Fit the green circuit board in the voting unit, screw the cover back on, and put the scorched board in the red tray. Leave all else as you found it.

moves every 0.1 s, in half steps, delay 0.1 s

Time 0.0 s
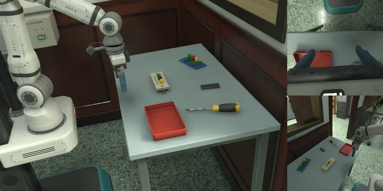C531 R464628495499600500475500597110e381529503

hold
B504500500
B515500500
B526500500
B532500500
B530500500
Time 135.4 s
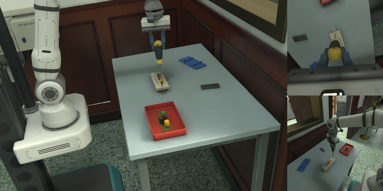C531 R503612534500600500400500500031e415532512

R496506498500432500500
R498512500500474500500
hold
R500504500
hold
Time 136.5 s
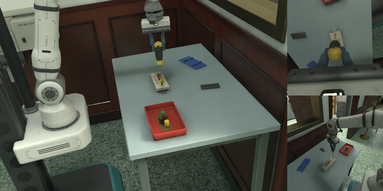C531 R503613534501600500401501514031e415532512

R504504498502618500500
R504504498502618500500
R504504498502618500500
R502504496502618500500
R502504496502618500500
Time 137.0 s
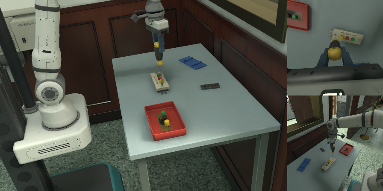C531 R504613533500600499466501594031e416533513

R500504496502618500500
R500504496502616500500
R498504496502616498500
R498504496502618498500
R498504498502618498500
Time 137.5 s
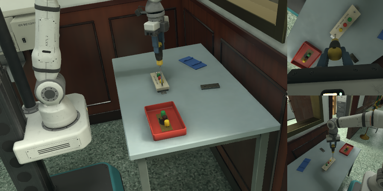C531 R503613532500600499566501575031e416532512

R498504498502618498500
R498504500502618498500
R498504500500618498500
R498504502500618498500
R496504502500618498500
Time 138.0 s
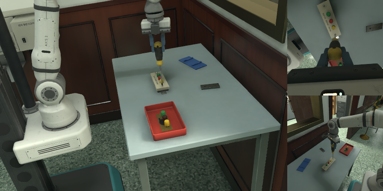C531 R502613531499600500597501477031e415532512

R498504502500618498500
R498504504500610498500
R500498502500570498500
R502492500500518498500
R502492498500458500500
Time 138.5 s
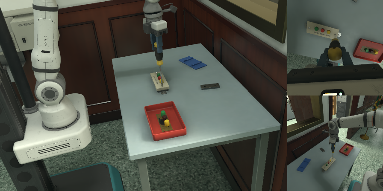C531 R501613532500600500548500412031e414532512

R502496496498410500500
R504498498498390500500
R504498498500386500500
R504500498500384500500
R504500498500384500500
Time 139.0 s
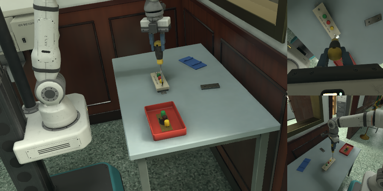C531 R502612531500600500598500480031e415532512

R504500502500386500500
R504498502500386500500
R504498502498384500500
R502500502498384500500
R502500504500384500500
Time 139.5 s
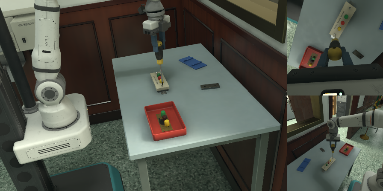C531 R503612532500600500564500577031e416532512

R502498504500384500500
R502498506500384500500
R500500506498386500500
R498500504498386500500
R496498504500384500500
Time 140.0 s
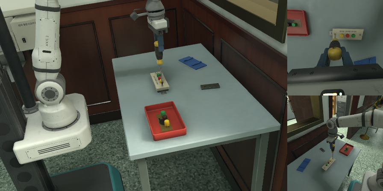C531 R504612533500600500463500593031e416533512

R496498502500384500500
R496500502500384500500
R496500502498384500500
R496498502498386500500
R494498500500386500500
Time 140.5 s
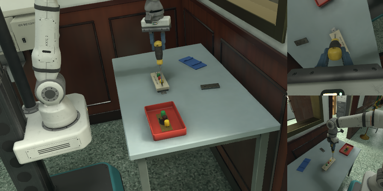C531 R503612534500600500400500500031e415532512

R496500498500392500500
R498506498500432500500
R498512500500476500500
R498508500500496500500
R500504500
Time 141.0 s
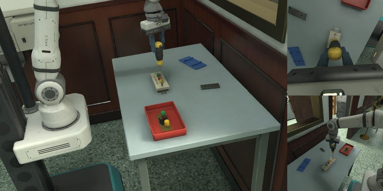C531 R502613534500600500413500450031e415532512

hold
hold
R502504500500548500500
R504504500500596500500
R504504500500616500500
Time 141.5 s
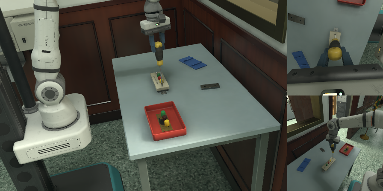C531 R502613534500600500402500482031e415532512

R504504500500618500500
R504504498502618500500
R504504498502618500500
R504504498502618500500
R504504498502618500500
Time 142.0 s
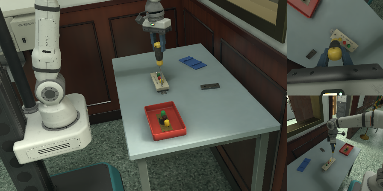C531 R503613533500600499437501578031e416533513

R502504496502618500500
R502504496502618500500
R500504496502618498500
R500504496502618498500
R500504496502618498500
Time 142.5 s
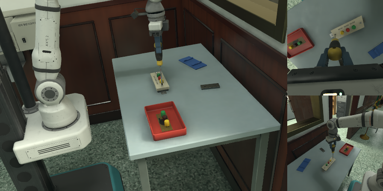C531 R503613532500600499539501592031e416533512

R500504498502618498500
R498504498502618498500
R498504498502616498500
R498504500502618498500
R498504502500618498500
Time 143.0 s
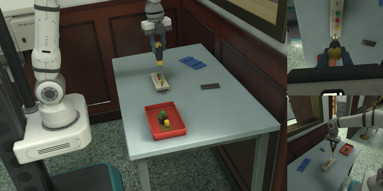C531 R503614531499600500598501520031e416532512

R498504502500618498500
R498504502500618498500
R498504502500618498500
R498504502500610498500
R500498502500570498500
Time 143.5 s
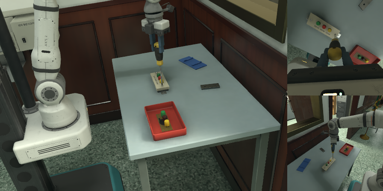C531 R502614532499600500564501423031e415532512

R500492500500518498500
R502492498498458498500
R502494496498410498500
R504498498498390500500
R504500498500386500500
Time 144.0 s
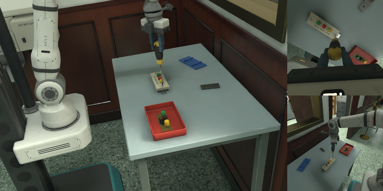C531 R502612532501600500581499441031e414532512

R504500498500384502500
R504500498500384500500
R504500500500386500500
R504498502498386500500
R504498504498384500500
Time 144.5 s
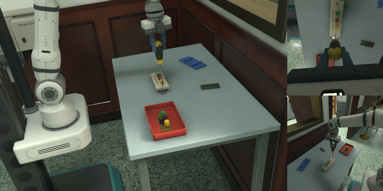C531 R503613531500600500590500543031e415532512

R502500504500384500500
R502500504500384500500
R502498504498384500500
R502498504498384500500
R500500504500386500500
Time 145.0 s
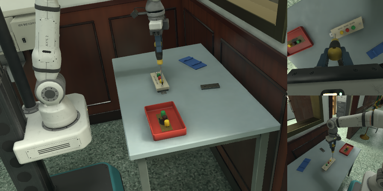C531 R504612533500600500493500600031e416532512

R498500504500386500500
R496498504498384500500
R496498504498384500500
R496500502500384500500
R496500502500384500500
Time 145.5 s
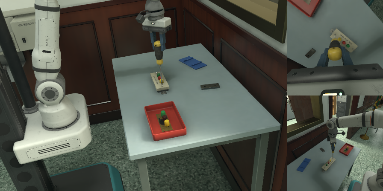C531 R503613534500600500409500542031e416532512

R496498500500386500500
R496498500498386500500
R496500498498392500500
R496506500500432500500
R498510500500476500500
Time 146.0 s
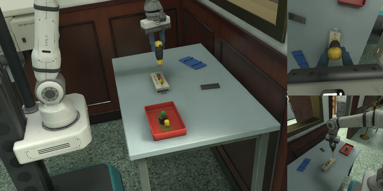C531 R502613534500600500411500454031e415532512

R500508500500496500500
hold
hold
R502504500500548500500
R504504500500596500500
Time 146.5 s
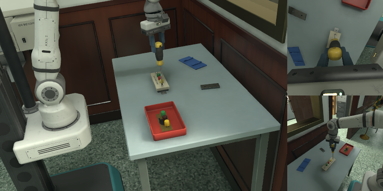C531 R502614534500600500411500454031e415532512

R506504500502616500500
R504504500502618500500
R504504500502618500500
R504504498502618500500
R504504498502618500500
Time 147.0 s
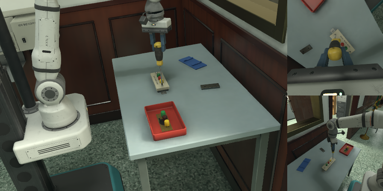C531 R503614533500600500416500554031e416532513

R504504498502618500500
R502504496502616500500
R502504496502616498500
R500504496502618498500
R502504496502618498500
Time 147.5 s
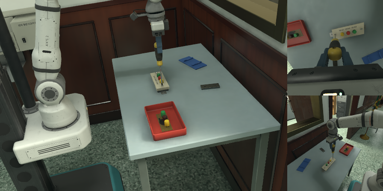C531 R504614532500600499507501600031e417533512

R500504496502618498500
R500504498502618498500
R498504498502618498500
R498504498502618498500
R498504500500618498500
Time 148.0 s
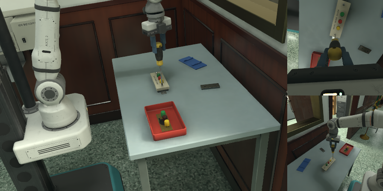C531 R503614531499600500591501540031e416532512

R498504500500618498500
R498504502500618498500
R498504502500618498500
R498504502500618498500
R498502502500610498500
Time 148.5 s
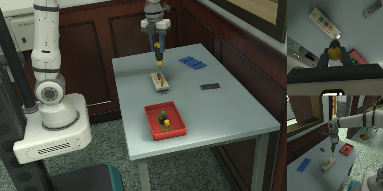C531 R502614532499600500579501438031e415532512

R500498502500570498500
R502492500498518498500
R502492498498458498500
R502494496498410498500
R502498498500388500500
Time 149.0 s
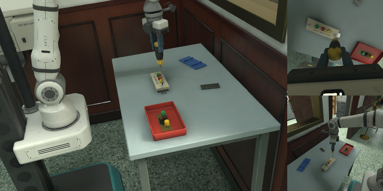C531 R502613532500600500567499425031e414532512

R504500498500386500500
R504500498500386500500
R504500500498384500500
R504500500498384500500
R504498502498384500500
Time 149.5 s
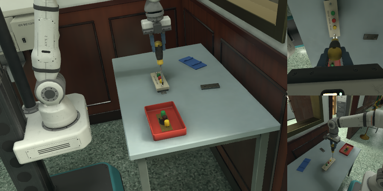C531 R503613531501600500594500533031e415532512

R504498502500386502500
R504500504500386502500
R504500504500384500500
R500498504500384498500
R500498504498384500500
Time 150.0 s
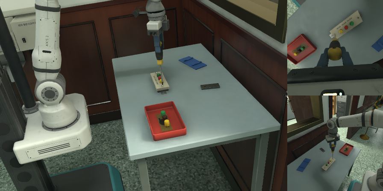C531 R504613532500600500515500599031e416532512

R500500504498384500500
R500500504500384500500
R496498504500386500500
R496498504498386500500
R496500502498384500500
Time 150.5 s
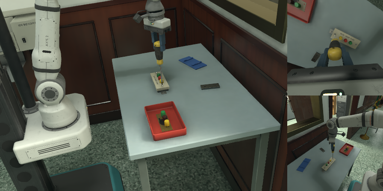C531 R503613533500600500427500569031e416532512

R496500500500384500500
R496498500500384500500
R494498500498384500500
R494500500498392500500
R496506500500434500500
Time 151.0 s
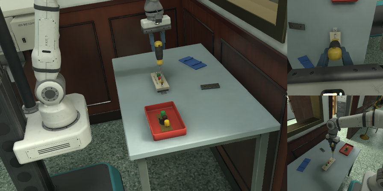C531 R502613534500600500405500468031e415532512

R500510500500476500500
R500508500
hold
hold
hold
R502504500500548500500
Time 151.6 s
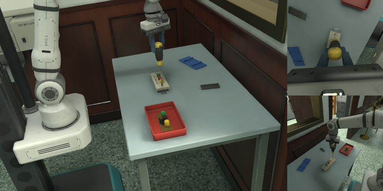C531 R502614534500600500413500450031e415532512

R504504500502596500500
R506504500502616500500
R506504500502618500500
R506504500500618500500
R504504498502618500500
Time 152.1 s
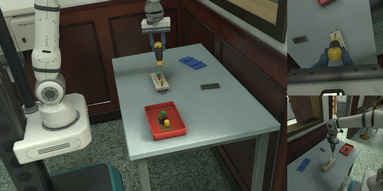C531 R503614534500600500403500525031e416532513

R504504496502618500500
R502504496502618498500
R502504498502618500500
R502504496502618500500
R502504496502618500500
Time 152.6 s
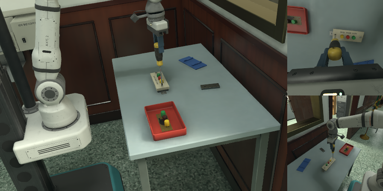C531 R504614533500600499476501597031e417533513

R500504496502618498500
R500504498502618498500
R500504498502618498500
R498504498502616498500
R498504498502616498500
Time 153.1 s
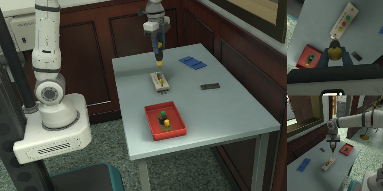C531 R503614532499600500574501567031e417533512

R498504500500618498500
R498504500500618498500
R496504502500618498500
R496504502500618498500
R498504502500618498500
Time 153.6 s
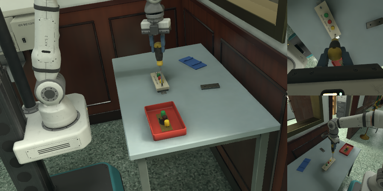C531 R502614531499600500594501467031e415532512

R498502502500610498500
R500498502500570498500
R502492500498520498500
R504490498498462498500
R502494496500418500500
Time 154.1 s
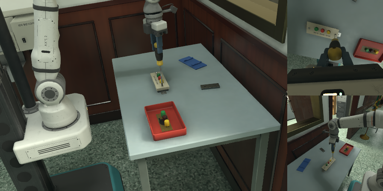C531 R502613532500600500549500413031e414532512

R502498498500398500500
R504500498500394500500
R504500498498394500500
R504500498498394500500
R504500500500394500500
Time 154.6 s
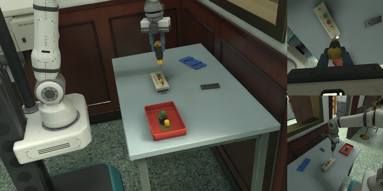C531 R503613531500600500599500483031e415532512

R504498502500394500500
R504500502498394500500
R502500502498394500500
R502498504500394500500
R502498504500394500500
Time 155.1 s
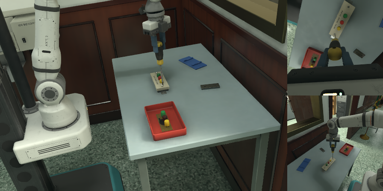C531 R504613532500600500568500573031e416532512

R500500504498394500500
R500500504498394500500
R500498504500394500500
R500500504500400500500
R500506502498438500500
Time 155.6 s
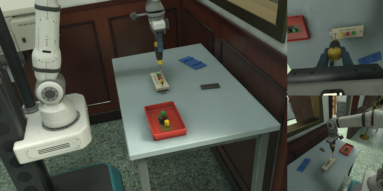C531 R504613533500600500467500594031e416532512

R500510500498478500500
R500510498
R500510498
hold
hold
R500498500
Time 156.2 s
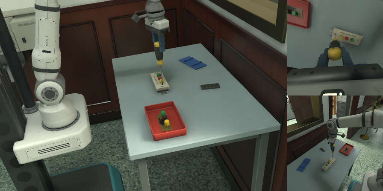C531 R504613533501600500450500587031e416532512

R500486500
R500476500
R498476498
R500486498
R500494500
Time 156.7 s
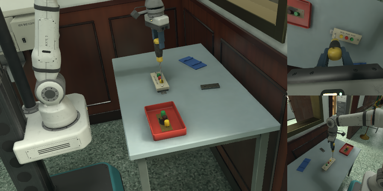C531 R504609533500600500450501587031e415532512

hold
hold
R498514498
R498528498502498500500
R498528498
R498520498
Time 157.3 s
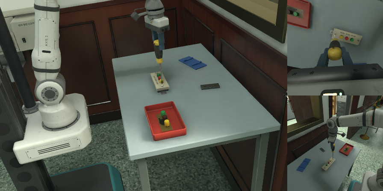C531 R503612533500600500450500587031e416532512

R498510500
hold
R502506500500500502500
R500506500
R500506500500508502500
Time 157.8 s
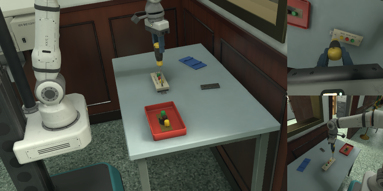C531 R503614533500600500450500586031e416532512

R500506500500550500500
R500506498500594502500
R498506496502616500500
R498506496502616500500
R498506498502596502500
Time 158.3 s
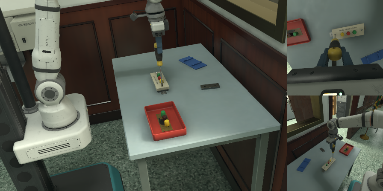C531 R503614532500600500505500600031e416532512

R498506498502574502500
R498506500502564500500
R496506500500562500500
R498506502500560502500
R498506500502560502500
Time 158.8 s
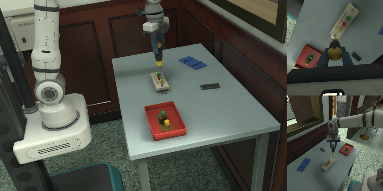C531 R503614532500600500573500568031e416532512

R498506500502562500500
R496506502502564500500
R498506502502562500500
R498506502502560502500
R498506502502548502500
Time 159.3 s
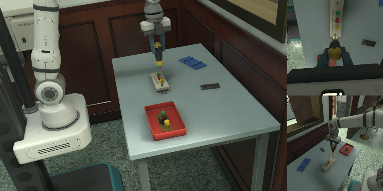C531 R502614531500600500597500525031e415532512

R498506502502532500500
R498506502502524500500
R502500500500492500500
hold
hold
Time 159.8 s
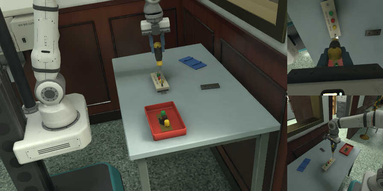C531 R502614531500600500600500504031e415532512

hold
hold
R500488500
R500474500500498500500
R500462504500488500500
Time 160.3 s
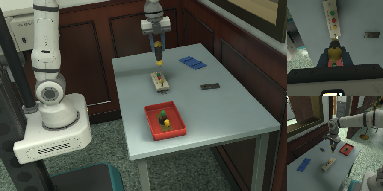C531 R502612531500600500600500507031e415532512

R500460508500472500500
R499472516500438500500
R499488522500406500500
R499498526498390500500
R499500528498386500500
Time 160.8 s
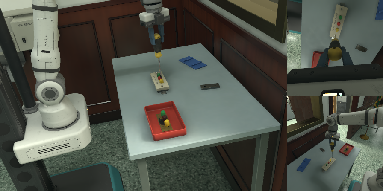C531 R502606535500600500581500558031e414532512

R499500530500386502500
R499500530500388502500
R499500530500388500500
R497500530500386500500
R495500532500386500500
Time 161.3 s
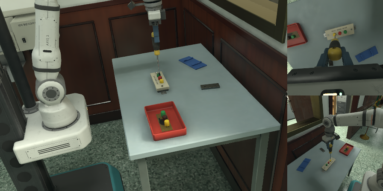C531 R502606543500600500489500599031e415532514

R495500532500386500500
R493498530500386500500
R493500530500386500500
R493500530500386500500
R493498530500388500500
